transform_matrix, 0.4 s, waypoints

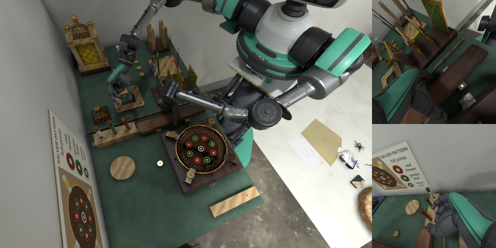R 570 -288 175, 22 74 -63, 87 -44 -22, 20, tips 13 23 124, 21 75 125, 5 40 109, -10 38 59, -21 38 55. L 419 -160 43, 17 29 -94, 49 81 34, 92, tips 15 7 124, 21 -100 126, 4 -101 125, -12 -101 122, -27 -100 105. Base. Camera 755 188 805, -40 -31 -86, -71 70 8
right matrix: 0.440 0.870 0.220 0.570 0.503 -0.442 0.742 -0.288 0.744 -0.216 -0.633 0.175; gripper: 0.020; thumb: 0.013 0.023 0.124; index: 0.021 0.075 0.125; middle: 0.005 0.040 0.109; ring: -0.010 0.038 0.059; little: -0.021 0.038 0.055
left matrix: -0.857 0.486 0.172 0.419 0.516 0.805 0.293 -0.160 0.004 0.339 -0.941 0.043; gripper: 0.092; thumb: 0.015 0.007 0.124; index: 0.021 -0.100 0.126; middle: 0.004 -0.101 0.125; ring: -0.012 -0.101 0.122; little: -0.027 -0.100 0.105
base: 0.000 0.000 0.000

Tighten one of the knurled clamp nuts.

right matrix: 0.440 0.870 0.220 0.570 0.503 -0.443 0.742 -0.288 0.744 -0.216 -0.633 0.176; gripper: 0.019; ring: -0.010 0.037 0.059; little: -0.021 0.038 0.056
left matrix: -0.857 0.508 0.086 0.424 0.516 0.844 0.149 -0.153 0.003 0.172 -0.985 0.084; thumb: 0.015 0.006 0.124; ring: -0.012 -0.101 0.121
